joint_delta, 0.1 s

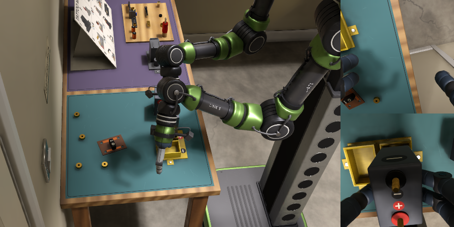R joints -24 5 99 36 -86 118, 460 14 130, 0 -1 -100, -1 -100 1, 41, tips 0 -29 145, 12 29 146, -12 29 147. L joints -8 7 108 -40 -102 -114, 512 230 193, 0 0 -100, 32 95 0, 88, tips 0 53 145, 12 -52 147, -12 -52 147. Torso joints 785. Base. Camera 677 1080 1365, -14 -65 -75, -99 14 6

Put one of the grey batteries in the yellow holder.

R500500488502506489485t500524491i500479494m500478494 L500500500500500500501t500501501i500500500m500500500 B500500500
